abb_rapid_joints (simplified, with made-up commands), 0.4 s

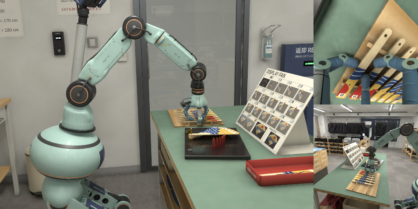R joints 6 25 96 15 49 -104, 497 -10 16, 1 18 -98, 4 98 18, 34, tips 0 -25 132, 22 13 132, -22 12 132. Torso joints 164. Base. Camera 115 -1495 452, 12 97 -22, 99 -13 -3
MoveAbsJ [6.1,25.4,95.8,15.1,49.0,-103.7], v10, fine, tool0;
g_MoveTo 34.3;
Set_thumb [0.0,-25.0,132.5];
Set_index [22.1,12.5,132.4];
Set_middle [-21.9,12.2,132.3];
Set_torso [163.5];
Set_base [0.0,0.0,0.0];

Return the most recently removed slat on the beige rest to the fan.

MoveAbsJ [6.1,25.5,95.8,15.0,49.0,-103.6], v10, fine, tool0;
g_MoveTo 23.5;
Set_thumb [0.0,-20.0,132.4];
Set_index [16.6,9.7,132.4];
Set_middle [-16.4,9.4,132.3];
Set_base [0.1,-0.2,0.0];
